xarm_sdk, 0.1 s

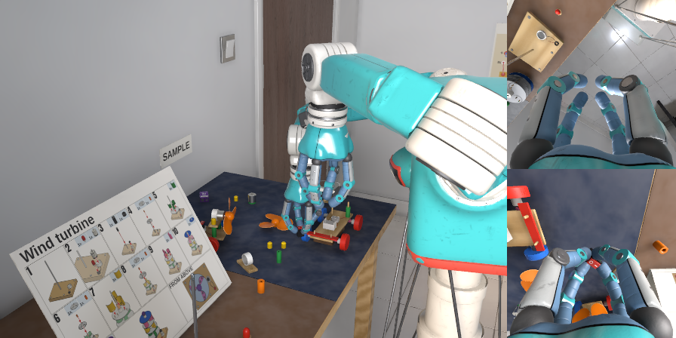R 355 16 104, 0 0 -100, 86 51 0, 14, tips 0 -10 123, 10 0 123, 0 18 123, -12 0 122. L 268 321 327, 1 0 -100, -22 -97 0, 18, tips 0 16 123, 16 0 124, 0 -16 123, -16 0 124. Base. Camera 163 1103 689, 25 -89 -37, -96 -27 -1
right.set_servo_cartesian([355.0, 16.1, 103.8, -179.9, -0.4, 120.9])
right.set_gripper_position(96)
right.move_thumb(0.0, -9.7, 123.1)
right.move_index(9.9, 0.0, 123.3)
right.move_middle(0.0, 17.9, 123.3)
right.move_ring(-11.7, 0.0, 122.4)
left.set_servo_cartesian([268.0, 321.5, 327.0, 179.8, -0.5, -12.9])
left.set_gripper_position(122)
left.move_thumb(0.0, 15.7, 123.0)
left.move_index(16.1, 0.0, 123.7)
left.move_middle(0.0, -15.7, 123.2)
left.move_ring(-16.0, 0.0, 123.7)
base.move(0.0, 0.0, 0.0)

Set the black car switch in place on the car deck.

right.set_servo_cartesian([352.0, 4.0, 107.5, -179.9, -0.4, 130.4])
right.set_gripper_position(1)
right.move_thumb(0.0, -1.1, 118.3)
right.move_index(-2.7, 0.0, 116.6)
right.move_middle(0.0, 5.4, 117.4)
right.move_ring(-1.2, 0.0, 117.0)
left.set_servo_cartesian([267.8, 321.4, 327.1, 179.9, -0.5, -12.9])
left.move_thumb(0.0, 15.6, 123.0)
left.move_index(15.7, 0.0, 123.8)
left.move_middle(0.0, -16.2, 123.3)
left.move_ring(-16.1, 0.0, 123.6)
base.move(-0.1, 0.0, 0.0)
